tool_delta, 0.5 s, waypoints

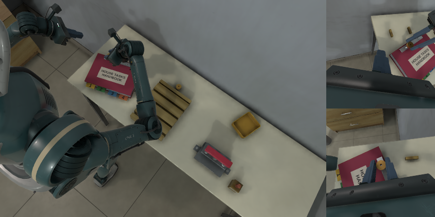R -184 877 555, -58 74 34, 50 0 87, 24. L -308 829 617, 62 71 33, 47 -1 -88, 0. Base. Camera 1755, 6 94 33, 100 -6 0

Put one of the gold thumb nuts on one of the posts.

R494500508500500500476 L500500500500500500501 B500500500
